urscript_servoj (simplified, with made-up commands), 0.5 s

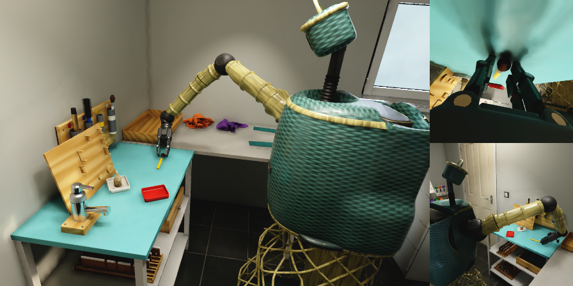R joints 122 43 2 81 14 -63 45, 728 -481 31, -4 71 -70, -100 -6 0, 34. Torso joints 622. Base. Camera 380 900 731, 3 -91 -40, -100 -7 7
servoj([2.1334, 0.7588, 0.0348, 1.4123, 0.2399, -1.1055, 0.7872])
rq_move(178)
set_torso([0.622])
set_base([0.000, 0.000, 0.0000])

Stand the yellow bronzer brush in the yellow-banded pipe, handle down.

servoj([2.1518, 0.7574, 0.0281, 1.4206, 0.2364, -1.1085, 0.7898])
rq_move(255)
set_base([0.000, 0.000, -0.0004])
